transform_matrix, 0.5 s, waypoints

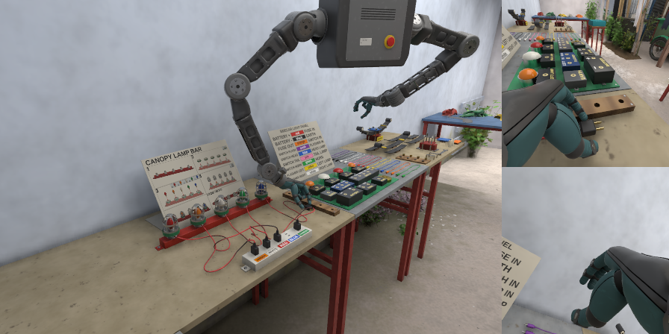R 318 -273 326, 57 10 -82, 80 15 58, 42, tips 15 18 124, 24 75 126, 6 75 125, -10 40 66. L -56 245 27, -53 -25 -81, -44 90 1, 22, tips 15 -21 125, 15 -73 125, 6 -44 74, -10 -40 66. Base. Camera -1075 802 588, 90 -28 -32, -31 -95 -2
right matrix: -0.179 0.804 0.567 0.318 0.984 0.149 0.100 -0.273 -0.004 0.576 -0.817 0.326; gripper: 0.042; thumb: 0.015 0.018 0.124; index: 0.024 0.075 0.126; middle: 0.006 0.075 0.125; ring: -0.010 0.040 0.066
left matrix: -0.729 -0.439 -0.525 -0.056 -0.360 0.899 -0.251 0.245 0.582 0.006 -0.813 0.027; gripper: 0.022; thumb: 0.015 -0.021 0.125; index: 0.015 -0.073 0.125; middle: 0.006 -0.044 0.074; ring: -0.010 -0.040 0.066
base: 0.000 0.000 0.000

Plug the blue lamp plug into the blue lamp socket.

right matrix: -0.179 0.804 0.567 0.318 0.984 0.149 0.100 -0.272 -0.004 0.576 -0.817 0.326
left matrix: -0.729 -0.438 -0.526 -0.065 -0.360 0.899 -0.250 0.264 0.582 0.007 -0.813 0.027; middle: 0.006 -0.044 0.075; ring: -0.010 -0.040 0.067
